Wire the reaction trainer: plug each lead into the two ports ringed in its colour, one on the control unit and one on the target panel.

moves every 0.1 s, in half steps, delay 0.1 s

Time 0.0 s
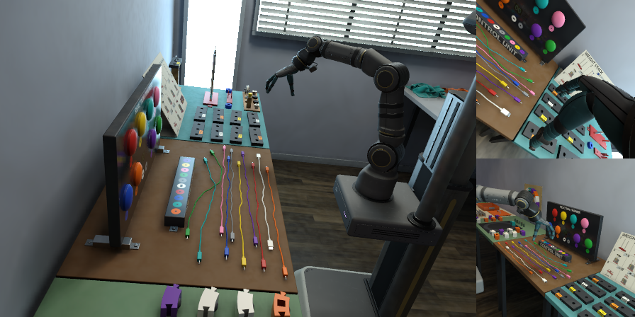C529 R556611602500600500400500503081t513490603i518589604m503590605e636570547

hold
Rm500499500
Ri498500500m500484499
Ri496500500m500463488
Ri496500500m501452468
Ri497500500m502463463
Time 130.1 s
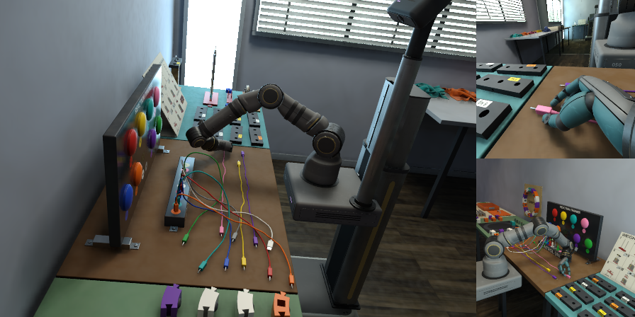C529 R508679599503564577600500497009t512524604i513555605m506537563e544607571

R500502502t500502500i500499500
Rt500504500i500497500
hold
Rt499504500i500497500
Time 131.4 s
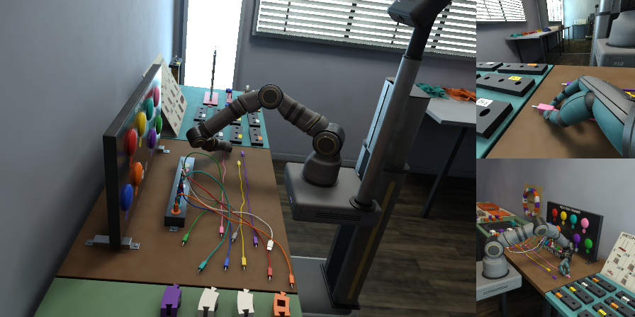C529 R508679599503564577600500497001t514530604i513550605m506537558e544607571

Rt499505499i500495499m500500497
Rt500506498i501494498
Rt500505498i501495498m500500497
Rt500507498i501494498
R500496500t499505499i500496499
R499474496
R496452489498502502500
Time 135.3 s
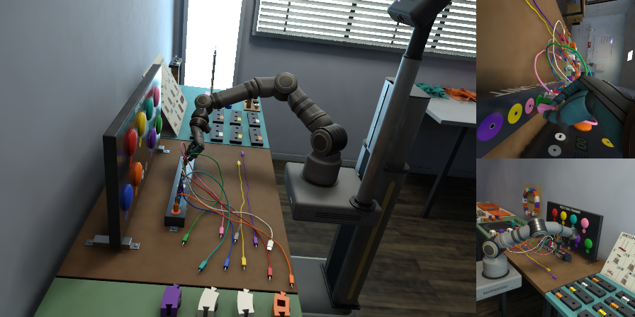C529 R475661536447577464552496415002t514529605i513550605m506538553e557602590

hold
hold
R502500502501500506500
R504502503502500511500
R502504500
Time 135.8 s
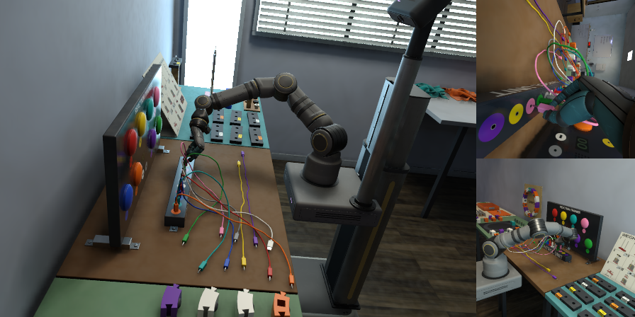C529 R475661536446576464552497415002t514529605i513550605m506538555e558602591

R499508496
R497512493502500502500
R497512495
hold
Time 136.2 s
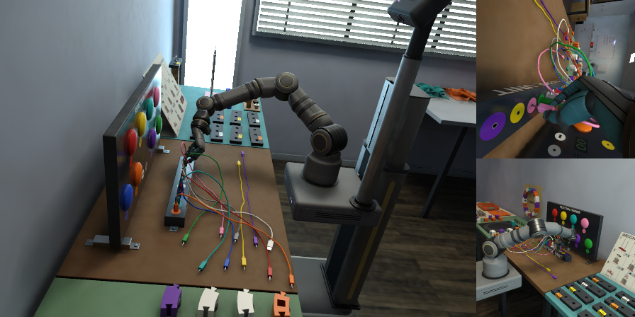C529 R475662536443574465552499415002t514529605i513550605m506538555e558602591

R500504500
Rt500505498i501495498
Rt501507498i501493498
Ri501492498m500500499
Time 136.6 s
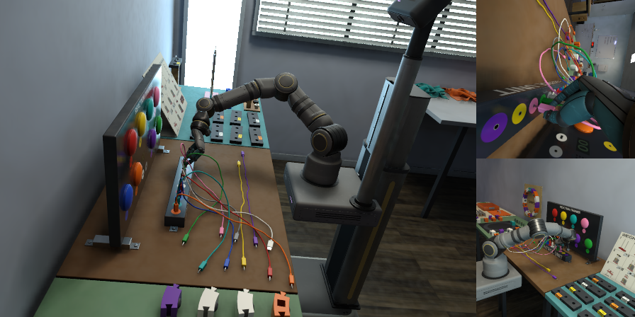C529 R475663536443574465552500415002t513530604i513550605m506538555e558602591

Rt501509497i501491497
Rt502513495i502487495
R500504502504500503500t503523490i504478490
R499508504507500505500t504531483i506471483
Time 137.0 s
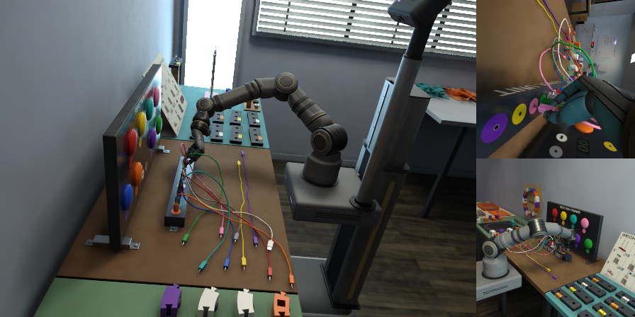C529 R475663536443574465552500415001t513530604i513549605m506538554e558602591

R499512504511500506500
R497516504511500506500i506470483m499500499
R497518504511500506500
R495522505
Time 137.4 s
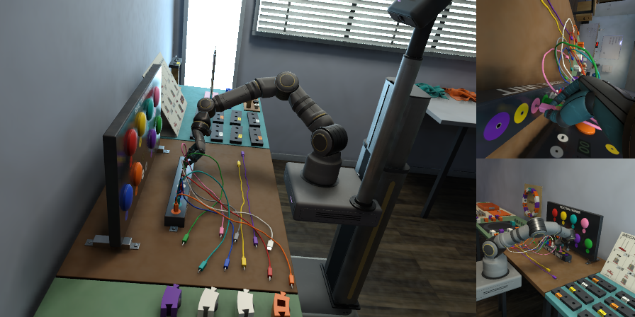C529 R475664536441574469552505415000t514532604i513550605m505538553e559601590

R495520505
R495520507
R495520505
R495518503
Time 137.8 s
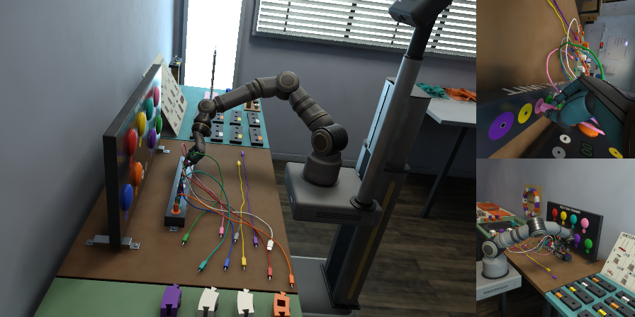C529 R475665536439574470552508415000t512532603i513550605m505538553e559601590

hold
hold
hold
R493518503t506530483i507467480
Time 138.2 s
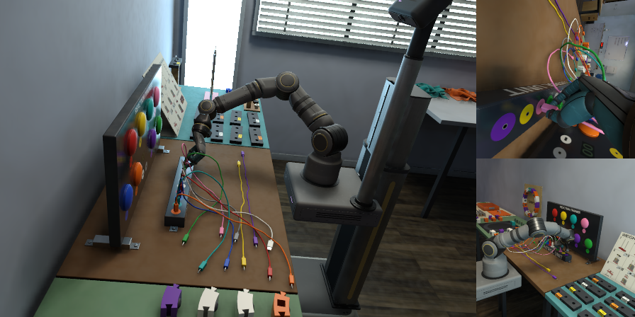C529 R475666536439574470552508415000t511533603i513551605m505538553e559601590

R493520503
hold
hold
hold
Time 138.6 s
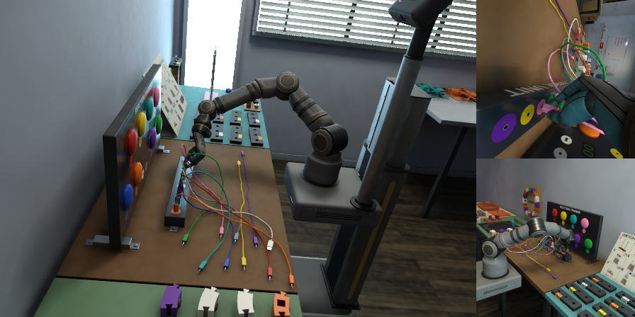C529 R475666536439574470552508415000t508533603i513551605m505538553e558602591

hold
R493508503t509528485i507469482
R493500503t506519492i504478490
R494500501t502507498i501492498
R496498499t500499500i500501500
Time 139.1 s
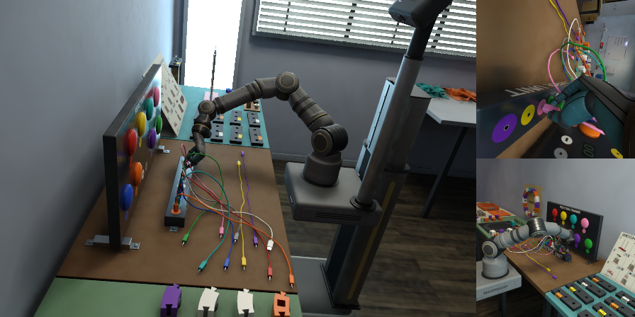C529 R475666536440574470552508415000t508533603i513551605m505538553e558601590

R496488499499502496500t499499500
R498476498496502491500t500499500i500501500
R498466498492500488500t500498500i500501500
R500464498492500488500t500497499i500503499
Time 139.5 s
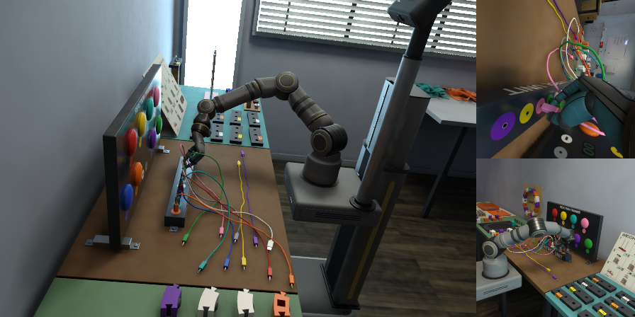C529 R474665536441575470552506415003t508530603i513554606m505538553e558601590

R500474498494500491500t500496499
R500484498t502495501i500501500m500499503
Rt503496501m500499506
Rt504497501m500498506
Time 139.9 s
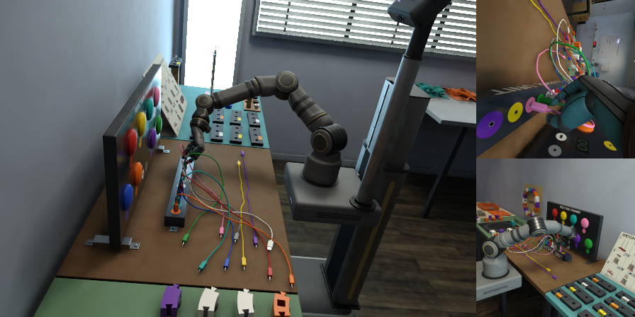C529 R475661536445577467552501414008t509526603i513556605m505537554e558600589

Rt503498501m500500503
Rm500500502
Rm500500502
Rm500500502
R498500500498498502500t501502500i500497500m500501503
Rt500505500i500494500
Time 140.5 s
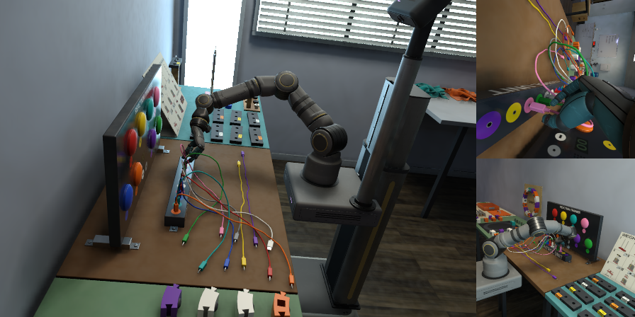C529 R475660536445577467552500414010t512523604i513556606m505536560e558601589

hold
Rt500504500i500494500m500500501
Rt500504500i501494500
Rt500504500i501494500
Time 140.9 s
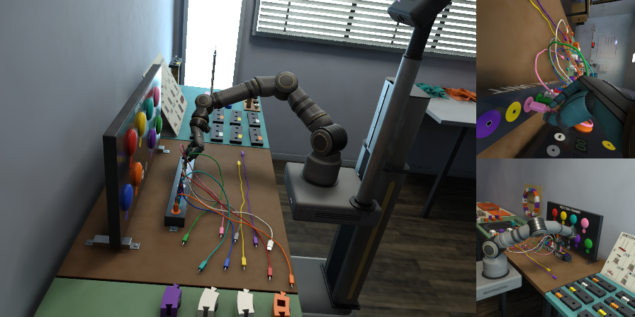C529 R475660536445576466552500415002t512528604i513549606m505537562e558601589

Rt500504500i501493499
Rt500505500i500496499
Rt501503499i501495498
Rt501508498i502490497m500500498
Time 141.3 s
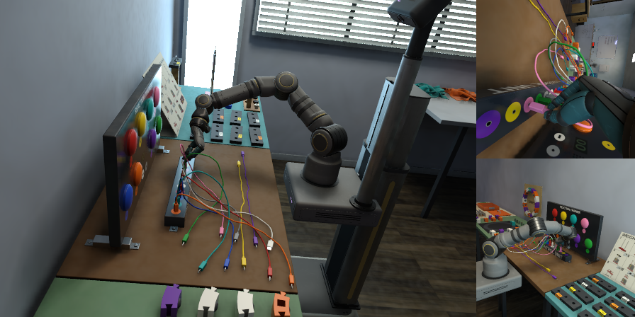C529 R475660536445576466552500415000t512531605i514546606m505537563e558601589

Rt501512496i502486495m500500497
Ri502486495
R498502502t501513496m500500497
R498510502m500500497
R497518504i503486495
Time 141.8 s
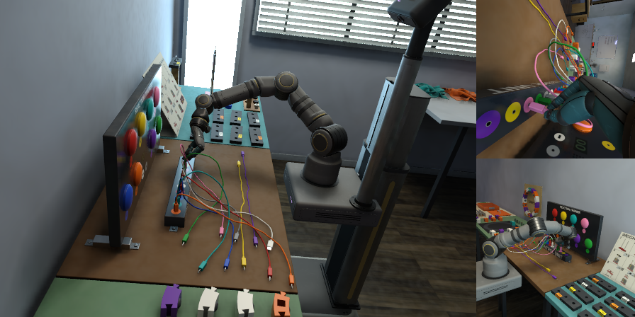C529 R475660536445576466552500415000t512531605i514544606m505537559e558601589

R499526504m500500497
R499530506
Ri496491496m500500498
R493522503t503509498i496498499m500501498
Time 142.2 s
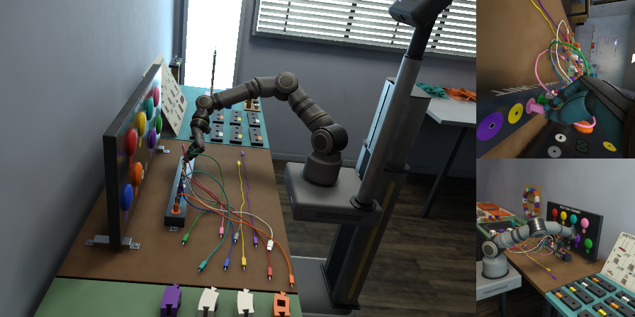C529 R475662536445576466553500415000t510533604i519534603m505537556e558602590

Rm500501499
Rt505508498i499498499m500500501
hold
Rt506509498
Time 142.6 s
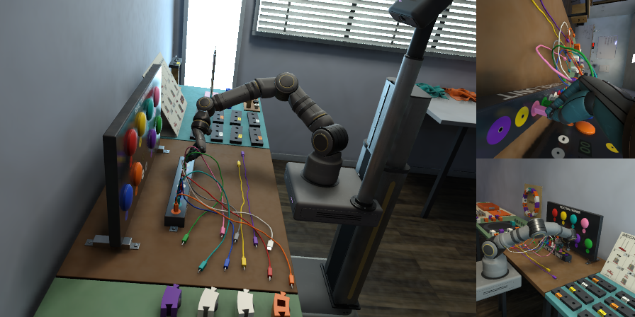C529 R476663537445576466553500415000t507534604i515535603m505537555e558602590

hold
hold
hold
hold
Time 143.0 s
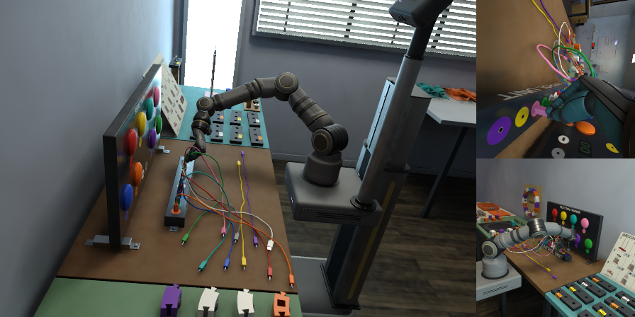C529 R476663537445576466553500415000t507534604i515535603m505537556e558602590

R485514495
R485516493
Ri501496499
hold
hold
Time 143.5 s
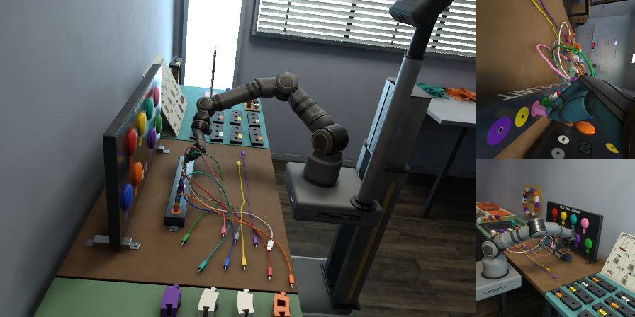C529 R476663537445576466553500415000t508534605i516535603m505537556e558602590

hold
hold
R487508494
R487502495
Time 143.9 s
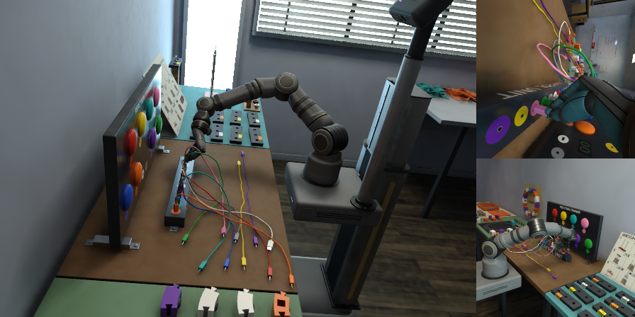C529 R476663537445576466553500415000t508534605i516534602m505537556e558602590

R484500499t505505499i499502501m500500502
R484500501t505496500i498512503m500500504
R486496497t505490500i497519503m500500505
R494492491t505490500i497521502m500500505
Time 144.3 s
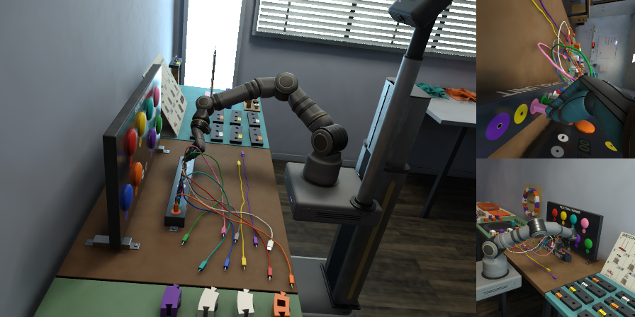C529 R475662537445576466553500415000t509530605i515538604m505537559e558602590

R496494487i497523500
Ri496522500
Ri496523502
Ri496522503
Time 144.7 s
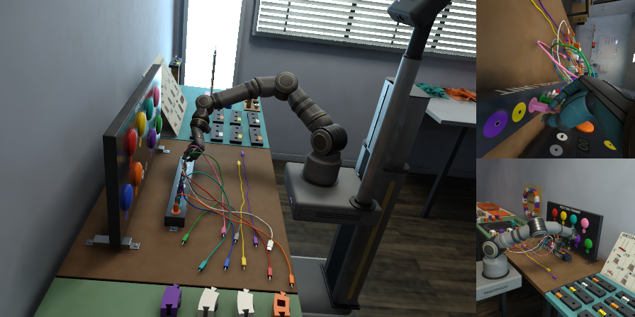C529 R475661536445576466553500415012t513524605i512559603m505537562e558601590

Ri500500502
R500498502i501492502
Ri501490501
hold
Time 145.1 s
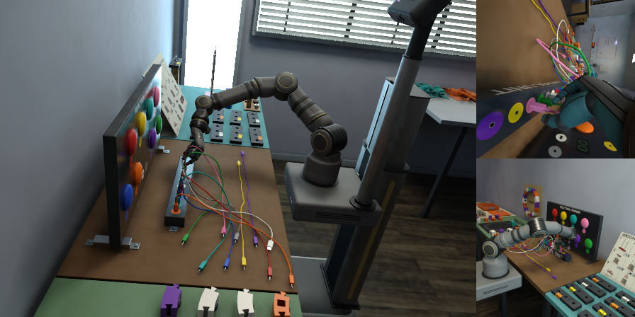C529 R475661536445576466553500415012t513523605i512558605m505537562e558602590

Ri500497500
hold
R500498500500502498500
Rt500505500i501494500
hold
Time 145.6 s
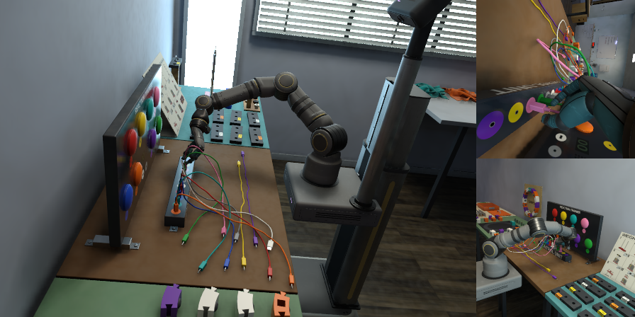C529 R475661536445576466552500415011t513523605i513556606m505537562e558601590

Rt500505500i501494500
Rt499505500i500494500
Rt499505500i500495500
Rt500505500i501494500
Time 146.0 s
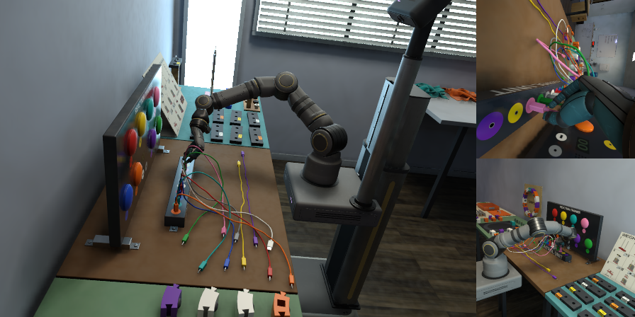C529 R475661536445577467552500414001t513529605i513549606m505537562e558601589

Rt500505500i500497500
Rt500506499i500499499
Rt501506498i501492497
Rt501511497i502488496m500500498
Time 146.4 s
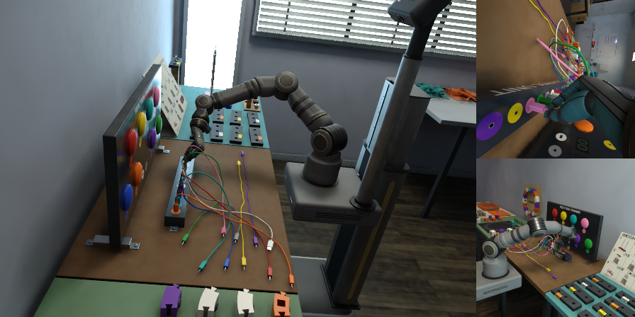C529 R475661536445577467552500414000t512532605i513546606m505537562e558601589

Rt501510497m500500497
hold
R498504502m500500497
R497510504m500500497
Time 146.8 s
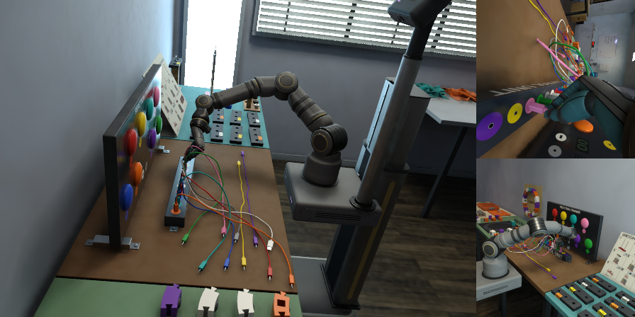C529 R475661536445577466552500414000t512532605i514545606m505537559e558601589

R497518504
R497522506
R495524505t502511496i502489496m500500499
Rt503512496i502488496m500500498
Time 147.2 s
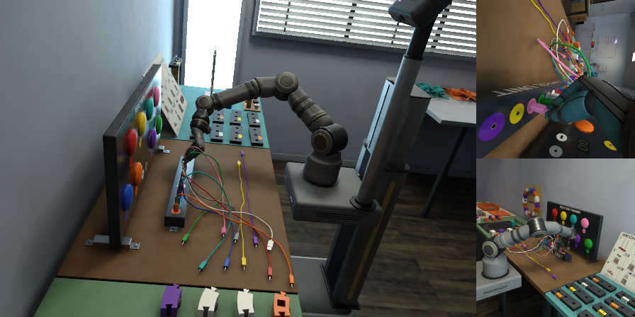C529 R475662536445576466552500415000t509533605i514543605m505537557e558602590

Rt504510497i502491497
R492514501
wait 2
R492506501i501492497m500500501
R494496501t502504499i500497499m500500503
R495490503t502496500i499505500m500500505
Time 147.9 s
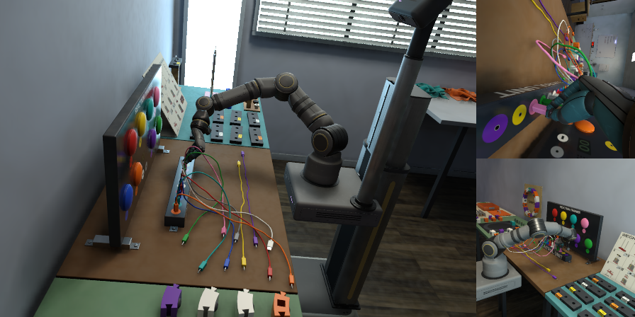C529 R475662536445576466552499415000t511533605i515543605m505537556e558602590

R501480504502500500500t501492500i498511500m500500505
R512464512502500500500t501491499i498511499m500500504
R527448519505498497500t500493500i498510497m500500503
R536442523514492490500i499506499
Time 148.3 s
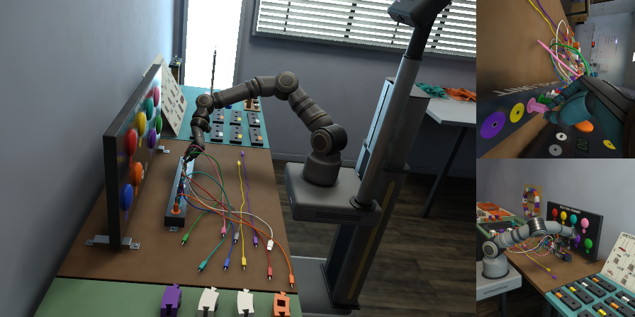C529 R476659537445577467552500414005t513527604i513551605m505537561e560599590

R539442521526486482500t500499500i499502500
R537448519535482478500i500499501
R537456519539480475500
R541470520541478475500
